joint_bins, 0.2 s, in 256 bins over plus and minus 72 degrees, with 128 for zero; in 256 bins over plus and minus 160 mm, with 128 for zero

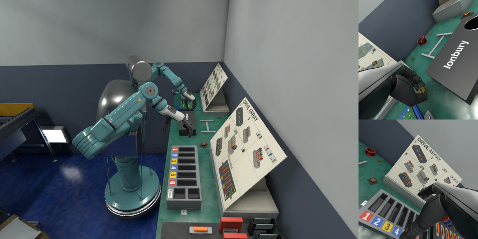R joints 85 118 -21 134 106 -89 47, 339 -419 241, 0 0 -100, 94 -35 0, 96, tips 15 -12 123, 21 106 124, 4 106 125. L joints 129 52 -111 126 67 -55 57, 530 150 51, 0 0 -100, -90 44 0, 15, tips 15 -31 124, 24 -60 126, 6 -60 126. Torso joints 134. Base. Camera 255 -1069 701, 13 85 -52, 99 -17 -3

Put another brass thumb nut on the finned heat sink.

128 128 126 129 127 129 129 255 128 128 128 128 128 128 128 128 128 134 133 130 129 132 120 132 0 128 128 128 128 128 128 128 128 128 131 128 128 128
